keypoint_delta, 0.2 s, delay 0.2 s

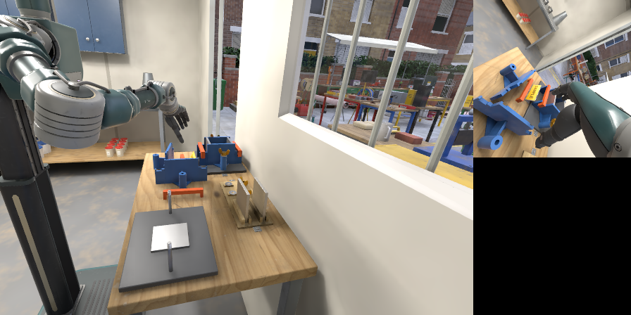R -203 261 859, 32 91 24, -27 -16 95, 96, tips 15 -9 124, 21 102 125, 4 104 125, -12 104 122, -28 103 103. Base. Camera 478, 2 38 93, 100 -6 0

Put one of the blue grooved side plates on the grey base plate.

R513511510465501514486521448t500520501i500481500m500479500r500480500l501486506 B500500500
